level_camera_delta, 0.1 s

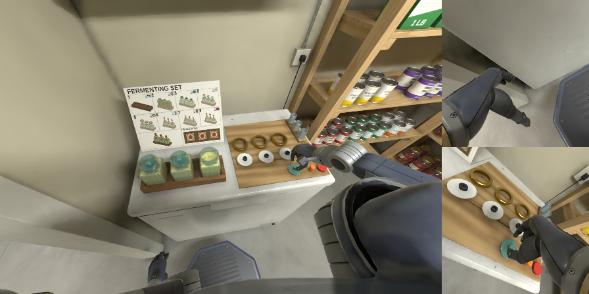R 316 561 354, 0 100 0, -15 0 99, 19, tips 15 24 124, 15 71 125, 6 43 74, -10 40 66, -21 39 59. L -265 961 2, 0 100 0, 24 0 -97, 96, tips 15 12 123, 21 -106 124, 4 -106 125, -13 -107 122, -28 -104 102. Base. Head -14 52. Camera 1482, 0 78 62, 100 0 0

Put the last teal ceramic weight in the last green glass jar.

R516505502500500500500t500500499i500500500m500500500r500500499l499500500 L500500500500500500500 B500500500 E500500
